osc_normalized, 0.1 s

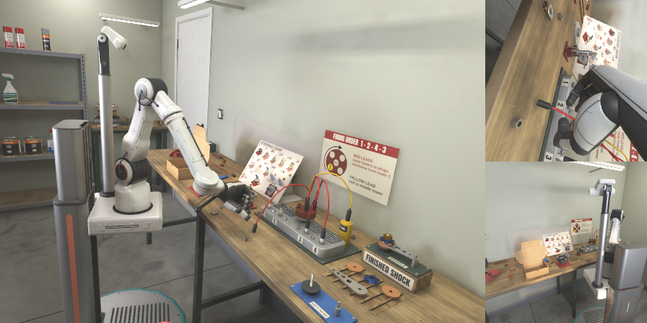R 555 -186 91, 74 -23 -63, 28 96 -3, 16, tips 24 40 155, 24 93 156, 9 62 105, -14 57 94, -30 55 84. Base. Camera 169 -1362 681, 26 93 -27, 97 -25 8

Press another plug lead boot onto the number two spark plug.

[-0.013, -0.004, -0.017, 0.006, -0.008, 0.014, 0.76, 0.000, 0.000, 0.000, 0.000, 0.000, 0.000, 0.000, 0.000, 0.000, 0.000, 0.000, 0.000, 0.000, 0.000, 0.000, 0.000, 0.000, 0.000]
